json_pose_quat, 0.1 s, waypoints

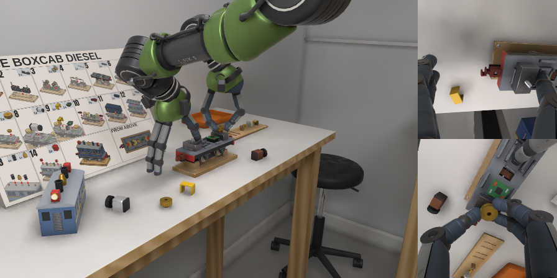R 552 -50 89, 4 3 -100, 82 57 5, 13, tips 0 -16 144, 12 15 146, -12 15 146. L 558 106 56, 0 -14 -99, -3 -99 14, 126, tips 0 75 145, 12 -74 147, -12 -74 147. Base. Camera 26 689 351, 58 -76 -31, -79 -61 2
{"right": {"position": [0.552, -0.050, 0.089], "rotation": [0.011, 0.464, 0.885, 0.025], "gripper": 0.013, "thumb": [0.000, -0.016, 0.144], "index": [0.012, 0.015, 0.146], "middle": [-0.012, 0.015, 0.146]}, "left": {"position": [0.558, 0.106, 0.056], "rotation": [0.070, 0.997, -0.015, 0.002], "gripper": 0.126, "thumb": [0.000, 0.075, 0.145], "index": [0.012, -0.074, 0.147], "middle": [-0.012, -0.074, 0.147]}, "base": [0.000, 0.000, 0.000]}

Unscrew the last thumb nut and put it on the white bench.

{"right": {"position": [0.554, -0.051, 0.090], "rotation": [0.001, -0.050, 0.998, 0.023], "gripper": 0.000, "thumb": [0.000, -0.001, 0.138], "index": [0.012, 0.004, 0.141], "middle": [-0.012, 0.003, 0.141]}, "left": {"position": [0.556, 0.106, 0.050], "rotation": [0.052, 0.999, -0.010, 0.001], "gripper": 0.118, "thumb": [0.000, 0.063, 0.149], "middle": [-0.012, -0.073, 0.147]}}
